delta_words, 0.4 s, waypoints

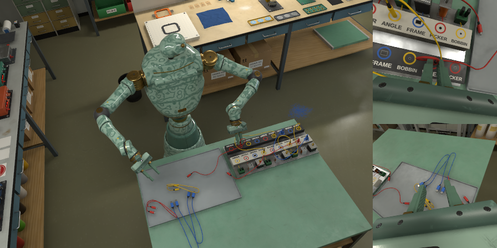R -297 1395 820, 66 58 -49, -60 1 -80, 40. L 190 1563 1128, 16 82 -55, -96 -1 -29, 10. Base. Camera 1640, -7 77 64, 100 9 0

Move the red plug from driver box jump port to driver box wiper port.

R right 0 tipleft 1 L down 9 away 1 tipaway 0 close 10 B500500500
